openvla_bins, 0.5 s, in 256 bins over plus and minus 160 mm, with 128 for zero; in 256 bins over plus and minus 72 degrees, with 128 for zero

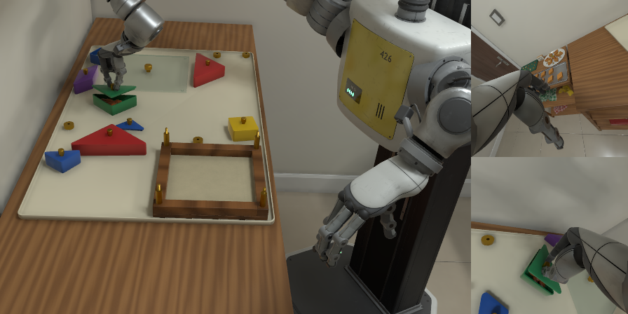R -336 -201 1531, -9 81 58, -79 -41 45, 1, tips 16 38 134, 17 62 136, 7 49 68, -11 47 60. L 184 124 853, -6 82 57, 90 -20 39, 104, tips 9 10 133, 25 -112 135, 6 -113 135, -11 -113 131. Base. Camera 810, 6 -82 -57

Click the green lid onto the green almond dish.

127 138 134 129 128 128 0 128 128 128 128 128 128 128 128 128 128 128 128 128 128 128 128 128 128 255 128 128 128 128 128 128 128 128 128 128 128 128 128 128 128
